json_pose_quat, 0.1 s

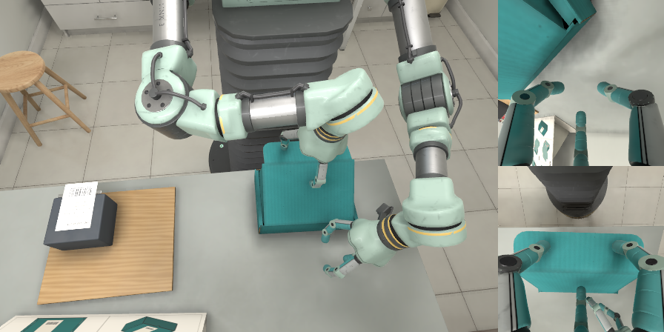R 418 33 158, -17 1 -98, 50 86 -8, 104, tips 0 -60 147, 52 30 146, -52 30 147. L 622 69 63, 5 -42 -91, 23 89 -40, 58, tips 0 37 146, 32 -19 146, -32 -19 147. Base. Camera 708 -139 697, -46 5 -89, 10 100 1
{"right": {"position": [0.418, 0.033, 0.158], "rotation": [0.085, -0.262, -0.961, 0.020], "gripper": 0.104, "thumb": [0.000, -0.060, 0.147], "index": [0.052, 0.030, 0.146], "middle": [-0.052, 0.030, 0.147]}, "left": {"position": [0.622, 0.069, 0.063], "rotation": [0.047, 0.109, 0.971, -0.209], "gripper": 0.058, "thumb": [0.000, 0.037, 0.146], "index": [0.032, -0.019, 0.146], "middle": [-0.032, -0.019, 0.147]}, "base": [0.000, 0.000, 0.000]}

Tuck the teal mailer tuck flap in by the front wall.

{"right": {"position": [0.418, 0.033, 0.157], "rotation": [0.084, -0.263, -0.961, 0.021], "gripper": 0.103, "index": [0.050, 0.030, 0.146], "middle": [-0.053, 0.030, 0.147]}, "left": {"position": [0.618, 0.046, 0.060], "rotation": [0.049, 0.109, 0.970, -0.210], "gripper": 0.057}, "base": [0.000, 0.000, -0.001]}
